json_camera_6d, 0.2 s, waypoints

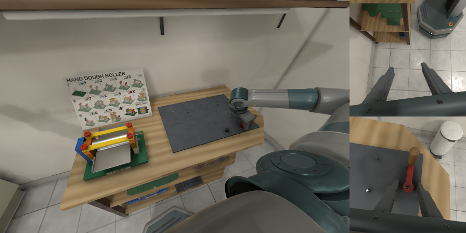R 408 50 702, 47 52 71, 31 66 -68, 46. L -806 283 222, 34 54 77, 48 61 -64, 70. Base. Head -28 44. Camera 551, 0 -72 -70
{"right": {"position": [0.408, 0.050, 0.702], "rotation": [0.825, -0.544, -0.154, 0.308, 0.661, -0.685], "gripper": 0.046}, "left": {"position": [-0.806, 0.283, 0.222], "rotation": [0.811, -0.583, 0.049, 0.475, 0.608, -0.635], "gripper": 0.070}, "base": [0.000, 0.000, 0.000], "head": [-0.490, 0.769]}

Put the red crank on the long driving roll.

{"right": {"position": [0.408, 0.050, 0.701], "rotation": [0.825, -0.544, -0.154, 0.308, 0.661, -0.685], "gripper": 0.006}, "left": {"position": [-0.806, 0.283, 0.222], "rotation": [0.811, -0.583, 0.049, 0.475, 0.608, -0.636], "gripper": 0.070}, "base": [0.000, 0.000, 0.000], "head": [-0.488, 0.769]}
